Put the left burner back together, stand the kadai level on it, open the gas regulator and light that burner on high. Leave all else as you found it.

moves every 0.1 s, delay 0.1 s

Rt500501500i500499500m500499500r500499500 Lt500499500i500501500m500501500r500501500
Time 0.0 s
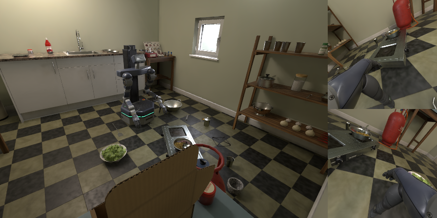C526 R430765665526596498534489407096t515488623i521606624m504606625r487607622l472604602e371719760 L500764748498594467434523571096t515512623i521394624m504394625r487393622l472396602e435716843

R502499500500501500500t500509501i500491501m500491500r500491500l500493504 L503497507501498501500t500491501i500509501m500509500r500509500l500507504
R506498500501503499500t500511501i500487501m500488500r500488500l500491505 L508492517502494502500t500489501i500513501m500512500r500512500l500509505
R508497500502504498500t500515501i500486501m500488500r500488500l501491504 L513486527503490503500t500485501i500514501m500512500r500512500l501509504
R508497500502505498500t500513500i500488500m500488500r500488500l501490504 L516483535504488504500t500487500i500512500m500512500r500512500l501510504
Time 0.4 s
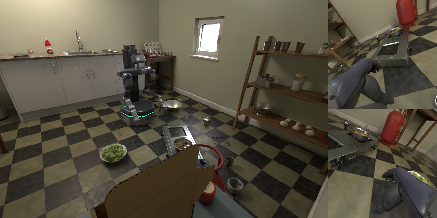C526 R432765665528596499530490405080t515499624i521593625m504595625r488595622l472596607e372720759 L504760755498595470427519566080t515501624i521407625m504405625r487404622l472404607e432714843

R510497500502506498500t500513500i500488500m500488500r500488500l500492503 L518481540504486505500t500487500i500512500m500512500r500512500l500508503
R512496500503507498500t500506500i500490500m500488500r500488500l500490502 L519480542505485505500t500494500i500510500m500512500r500512500l500510502
R514496500504507498500t500506500i500495500m500495500r500495500l500494501 L520479543506485505500t500494500i500505500m500505500r500505500l500506501
R515495500503507498500t500504500i500497500m500495500r500496500l500496500 L520479542505485506500t500496500i500503500m500505500r500504500l500504500
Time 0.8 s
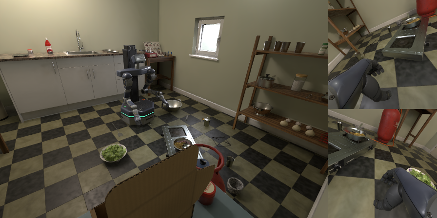C526 R437763665531595500520494402056t515510624i521580626m504582625r488582622l473584610e374721757 L512752773496597476413509549056t515490624i521420626m504418625r488418622l473416610e427713841

R515495500503508498500t501513499i500494499l500497499 L519479542505485506500t500487499i500506499r500502500l500503499
R514496500503508498500t500502500i500499500 L519480543505485505500t500498500i500501500
R514496500503508497500t500511498i500494499m500496499l500499500 L518480543505485505500t501489498i500506499m500504499l500501500
R515496500504508497500t499496500i500503500m500499500 L515481543506484506500t500504500i500497500m500500499
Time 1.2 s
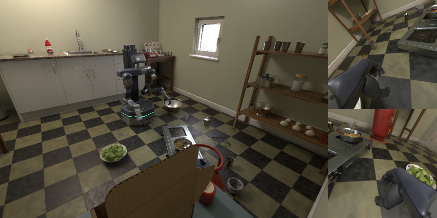C526 R444762665534594500508498400045t515518624i521577625m504579625r488580622l473582609e376722753 L520743793493598482404498527045t515482624i521423625m504421625r488420622l473418609e429717833

R515495500504507498500m500501500 L512482543506484506500m500499500
R515495500503507498500 L510483543506485505500
R515495500503508497500m500501500 L507485542505485505500
R515496500504508497500 L504486542505485506500
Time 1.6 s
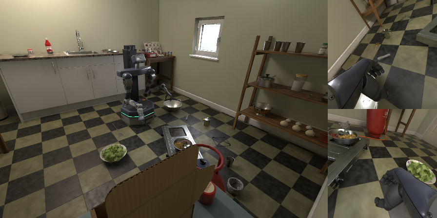C526 R451760665538593501496503400049t515515624i521579625m504579625r488580622l472582609e379723748 L524736812489599487401489503049t515485624i521421625m504420625r488420622l472418609e438721824

R515496500504508498500 L501486542506485506500
R515495500503508498500 L499487541506484505500
R514495500503508497500 L496489541506484505500
R514496500503507497500 L494490541506485506500
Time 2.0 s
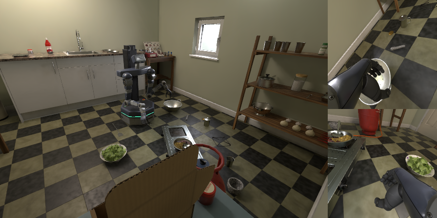C526 R458758665542591501484509402050t515515624i521579625m504579625r488580622l472582609e382724743 L524730831483598492404482478050t515485624i521421625m504420625r488420622l472418609e450724816

R515495500504507497500 L491491540505485506500
R515495500504508498500 L488492540505485506500
R515495500503508498500 L485493541506485506500
R514496500503508497500 L483494540506485506500
